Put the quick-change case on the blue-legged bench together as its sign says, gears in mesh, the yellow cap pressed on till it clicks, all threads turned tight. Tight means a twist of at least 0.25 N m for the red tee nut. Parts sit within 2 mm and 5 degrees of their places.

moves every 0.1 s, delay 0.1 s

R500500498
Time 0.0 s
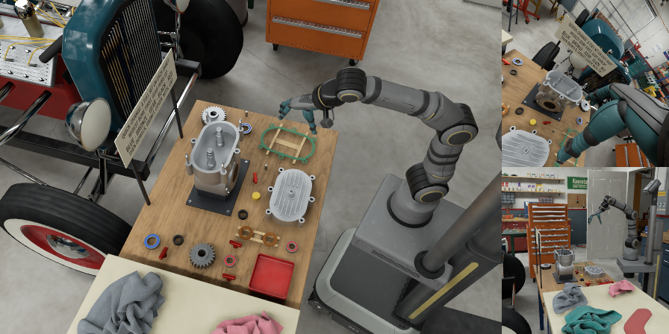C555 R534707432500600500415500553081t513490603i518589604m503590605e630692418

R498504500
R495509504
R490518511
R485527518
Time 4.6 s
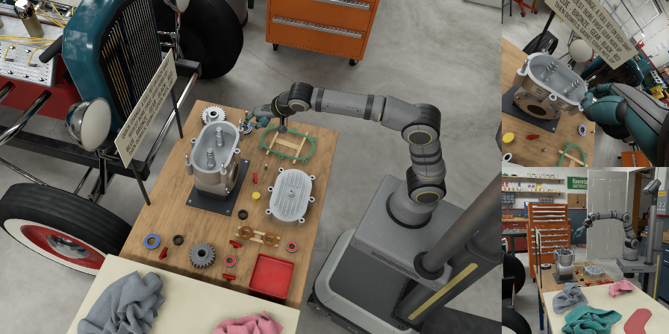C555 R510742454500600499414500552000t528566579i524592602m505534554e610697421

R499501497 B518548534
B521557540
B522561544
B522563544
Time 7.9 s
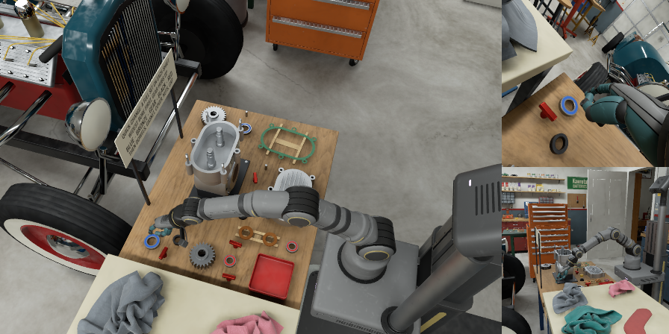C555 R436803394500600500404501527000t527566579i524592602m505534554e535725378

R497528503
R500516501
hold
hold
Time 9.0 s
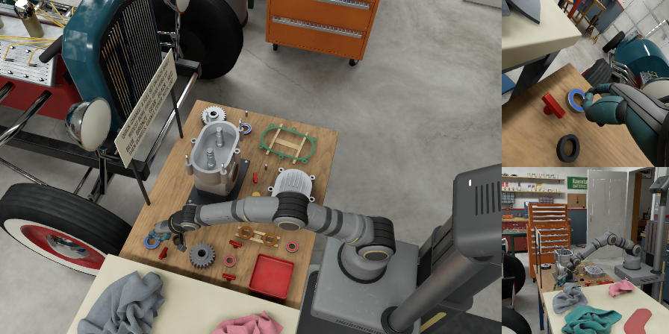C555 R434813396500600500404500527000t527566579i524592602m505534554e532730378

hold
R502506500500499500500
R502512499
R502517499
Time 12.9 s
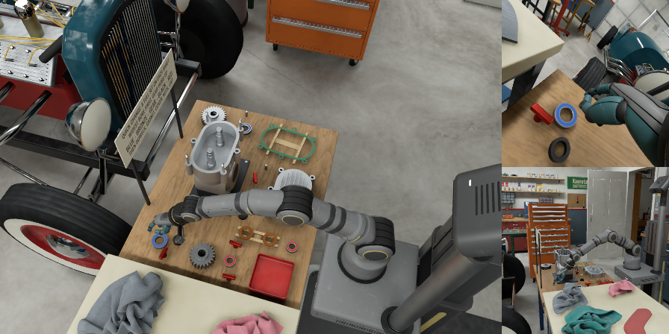C555 R434805397497600492406500534000t527560586i523592603m505532559e535726380

Rt487436512i495498501m498554540
Rt489454501m499550520
Rt493475496m500527503
Rm500512499
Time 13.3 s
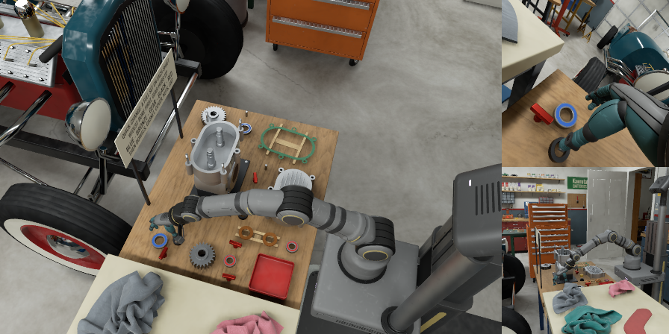C555 R434805397497600492406500534078t515496605i518590604m503583606e535726380

hold
hold
R499503500498501501500t500503501i500497501m500498500
R494506501497503501500t500510501i500491501m500494500
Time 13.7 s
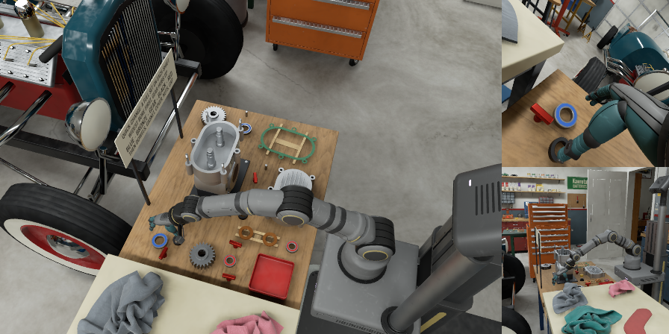C555 R434805397497600492406500534081t513490603i517589604m503590605e535726380

R488512502495505502500t500509501
R485516502495506502500i500493500m500494500
R487518502495506502500t500501500i500499500m500499500
R492516501496505502500t500511501i500492501m500495501
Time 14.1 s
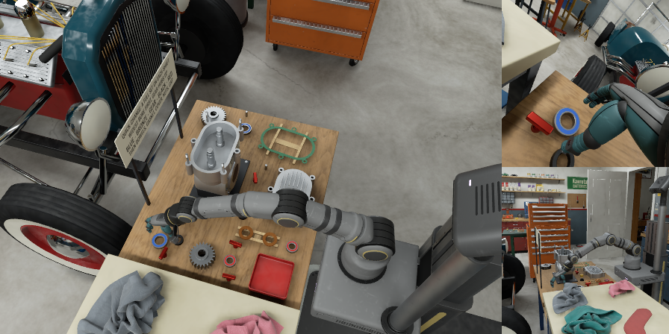C555 R429810397494599487408500540070t513499604i517580605m503583605e531734381

R497510500t500501500i500499500m500497500
R501505500498502501500
hold
hold
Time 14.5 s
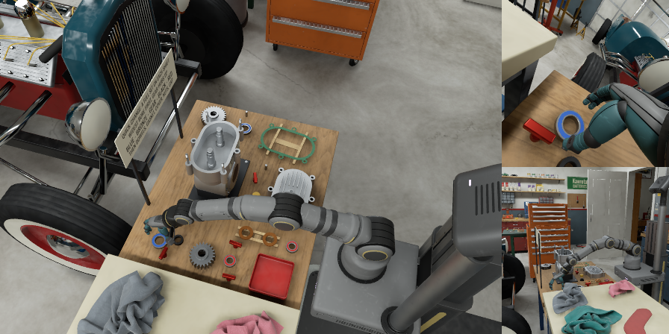C555 R427812397493599484410500543065t513501605i517578605m503580605e530737381

hold
R503507499t500499500
R503514498501500501500
R503520498
R503521498t500503500i500496500m500497500
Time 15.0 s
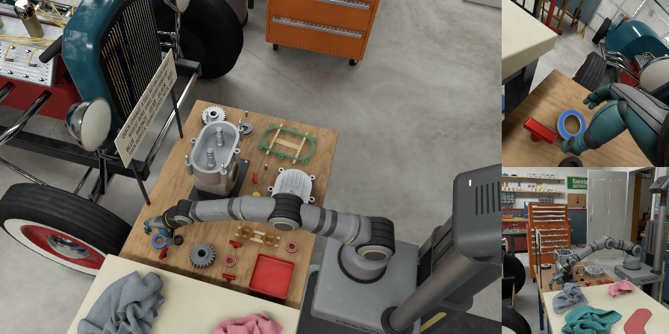C555 R427814397493598484410500543067t513500604i517579605m503580605e529739381

R503516499t500505500i500494500m500495500
Rt500505500i500494500m500495500
Rt500505500i500494500m500495500
Rt500505500i500494500m500495500
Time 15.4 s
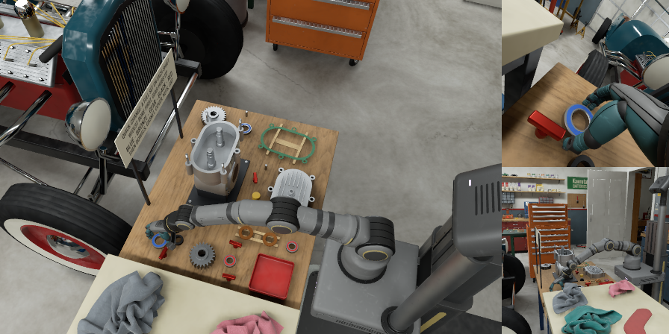C555 R426820397492599485410500543059t513503604i517574605m503576605e528742381

Rt500505500i500494500m500495500
Rt500505500i500499500m500495500
Rt500499500m500495500
Rt500499500m500495500
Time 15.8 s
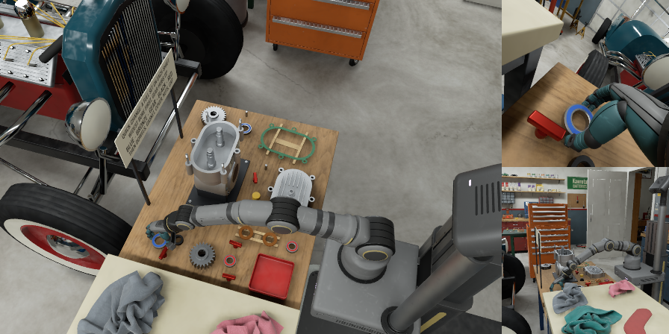C555 R426820397492599485410500543051t513507604i517570605m503570605e528742381

Rt500506500i500496500m500499500
Rt501518498i500489499m500497499
R504494499t502529496i500483498m500494499
R504486500t502529494i500482497m500492498
R506473502t502529494i499480497m501490498
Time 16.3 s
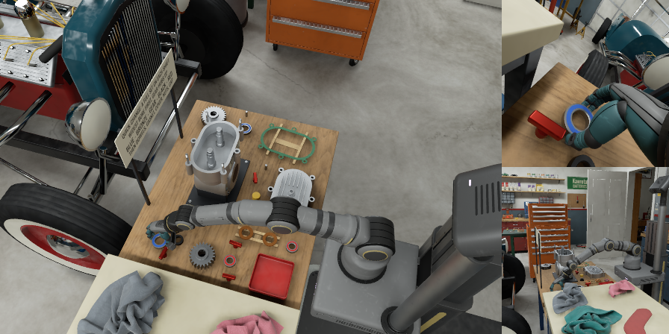C555 R427819397492599485410500543047t513509604i518569605m503569605e529741381

R510463504500501500500
R518454509500502500500
R527449512500503500500
R534446514500503500500
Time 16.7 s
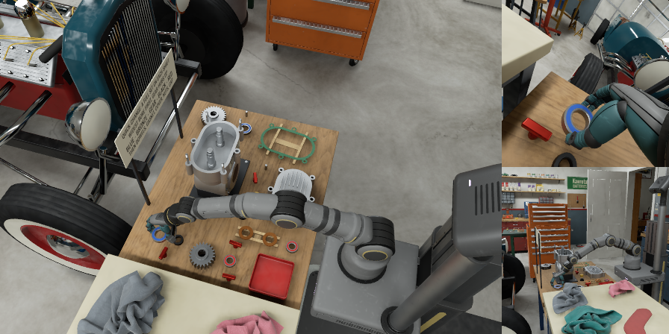C555 R429807399492599485410500544047t513509605i518569605m503569605e531733381

R537445513500503500500
R537445513500503500500
R536444512500503500500
R534444513499503499500
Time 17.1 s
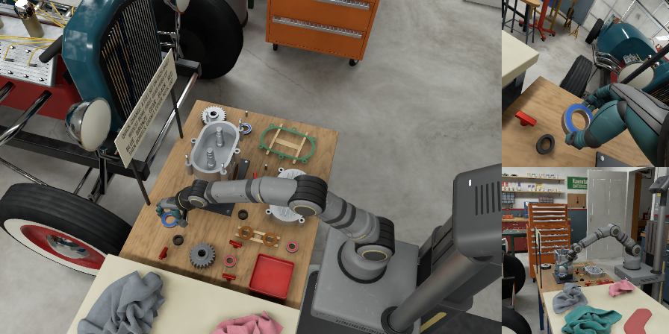C555 R441789403491598485412499547047t513509605i518569605m503569605e542716381

R533443515499503499500
R533445519500503499500
R533446522500503500500
R532449528500503500500
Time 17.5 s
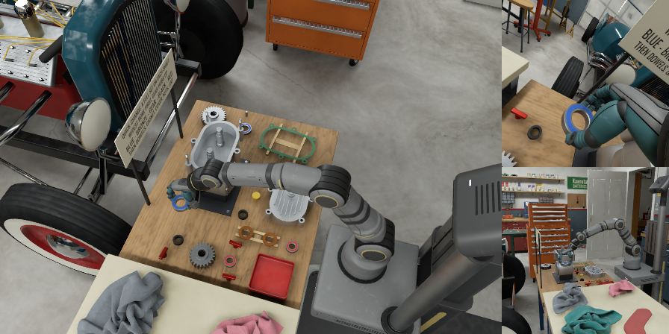C555 R451770408491598485414500550047t513509605i518569605m503569605e554705381

R531452534500503500500
R530459542500503499500
R529466548500504500500
R528476554
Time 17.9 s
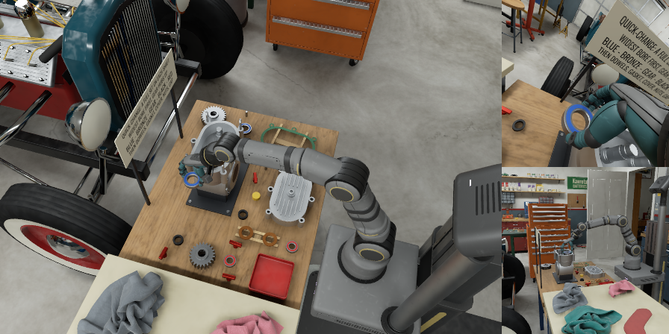C555 R461754420491598485416500554047t513509605i518569605m504569605e563700382

R526484556500503500500
R523494554500503500500
R518501548500503500500
R513507537
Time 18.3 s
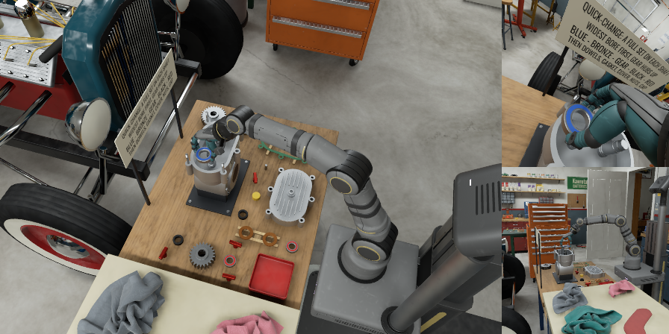C555 R469749441490598486418500557047t513509605i518569605m504569605e564700389

R509509525
R506508513500501500500
R504504505
hold
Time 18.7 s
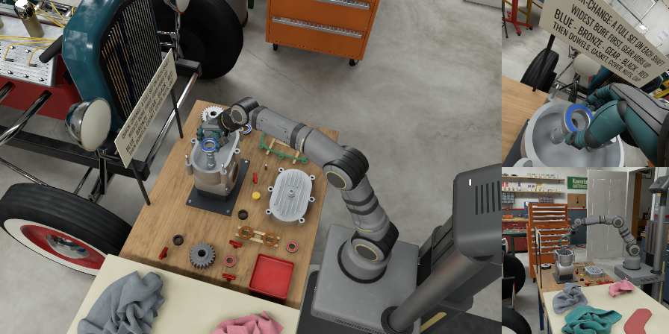C555 R471751447490598486418500558047t513509605i518569605m503569605e564702392

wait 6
R502501499
hold
hold
R502500499
hold
hold
R502502498
R502504498
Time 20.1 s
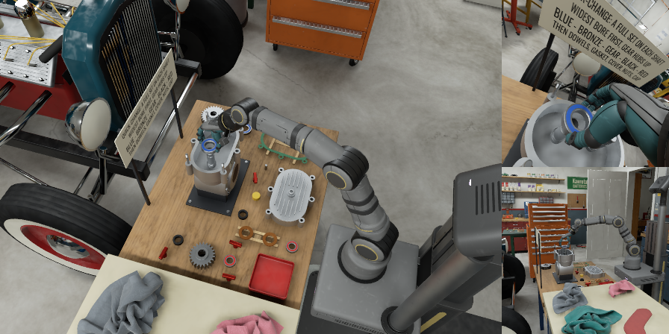C555 R471752447490598486419500558047t513509605i518569605m504569605e564702392

R502508498
R502511499
R502516499
R502521499
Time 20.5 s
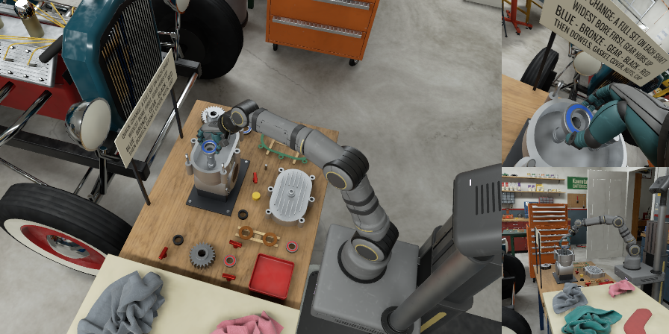C555 R471754447490598486419500558047t513509605i518569605m504569605e564702392

R502526499
R502531500
R502533500
R502532500
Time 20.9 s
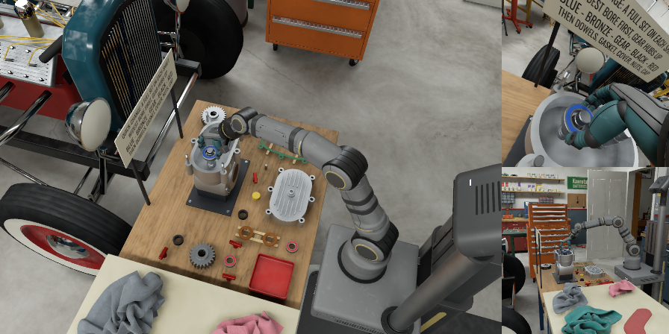C555 R471762447490598486419500558047t513509605i518569605m504569605e563702392

R502527499
R502521499
R502512500
hold
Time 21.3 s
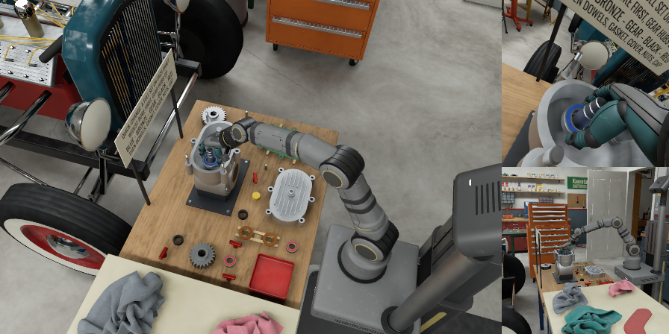C555 R470771447490598486419500558047t513509605i518569605m504569605e562703394

hold
R502502500t502522496i500485497m500493499
Rt501507500i500495500m500497500
Rt500499500i500501500m500501500
Rt500499500i499501500
Rt500499500i499502500m500502500
Rt500498500i500502500m500503500
